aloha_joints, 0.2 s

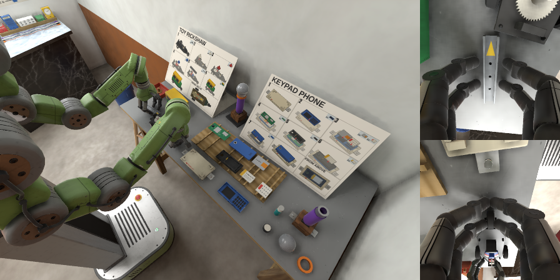R joints -13 -17 51 77 149 133 -32, 445 -38 26, 0 31 -95, -100 -2 -1, 0, tips 18 -6 146, 18 7 146, -18 12 146, -18 -11 147. L joints 3 -14 46 80 122 145 133, 458 218 15, 1 0 -100, -97 -25 -1, 30, tips 18 24 146, 18 -22 147, -18 -21 147, -18 21 146. Torso joints 687. Base. Camera 259 -537 721, 35 47 -81, 79 -61 -1
[0.054, -0.243, 0.800, 1.397, 2.127, 2.539, 2.321, 0.23, 0.018, 0.024, 0.146, 0.018, -0.022, 0.147, -0.018, -0.021, 0.147, -0.018, 0.021, 0.146, -0.221, -0.302, 0.892, 1.336, 2.600, 2.327, -0.558, 0.00, 0.018, -0.006, 0.146, 0.018, 0.007, 0.146, -0.018, 0.012, 0.146, -0.018, -0.011, 0.147, 0.687, 0.000, 0.000, 0.000]

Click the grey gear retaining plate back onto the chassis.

[0.054, -0.243, 0.800, 1.397, 2.127, 2.539, 2.321, 0.17, 0.018, 0.020, 0.146, 0.018, -0.017, 0.147, -0.018, -0.016, 0.147, -0.018, 0.016, 0.146, -0.222, -0.301, 0.890, 1.333, 2.599, 2.325, -0.556, 0.00, 0.018, -0.004, 0.145, 0.018, 0.003, 0.144, -0.018, 0.006, 0.144, -0.018, -0.005, 0.145, 0.687, 0.000, 0.000, 0.000]
